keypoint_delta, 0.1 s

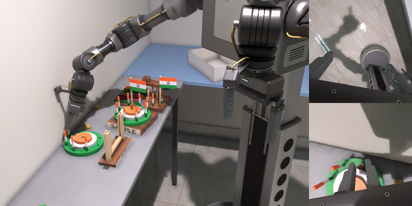R -389 815 1344, -40 91 -6, -15 0 99, 20. L 188 403 652, 0 100 0, -56 0 83, 110. Base. Camera 908, -1 47 88, 100 2 0

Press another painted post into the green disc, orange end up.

R505465509504501500502500500 L501500500 B500500500
